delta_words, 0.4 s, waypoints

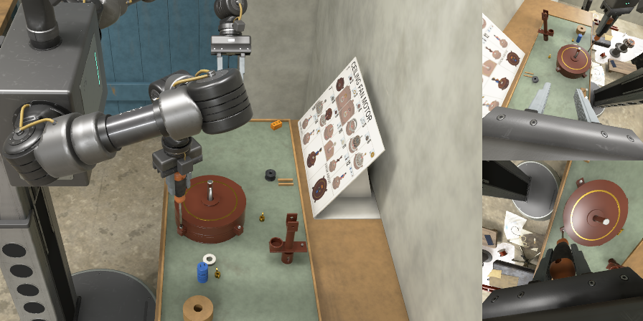R -114 1081 1051, 0 100 -1, 82 0 58, 33. L 8 1005 1393, 3 71 -70, -100 0 -5, 46. Base. Camera 1294, 2 69 73, 100 -4 0

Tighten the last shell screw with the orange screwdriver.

R right 1 down 2 away 1 cw 43 close 32 L right 0 B500500500
